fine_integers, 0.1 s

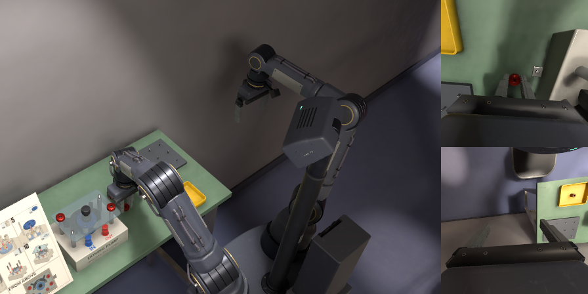R 396 -243 256, 0 0 -100, 0 100 0, 110. L 465 215 25, 0 0 -100, -4 100 0, 24. Base. Camera -464 889 1479, 46 -54 -71, -67 -73 12
39637,-24309,25622,-26,-31392,14,11000,46545,21508,2507,625,-31392,11,2437,0,0,0

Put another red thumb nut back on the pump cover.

39603,-24310,25637,-26,-31398,23,11000,46543,21454,5901,3882,-31151,22,0,-3,-11,-3
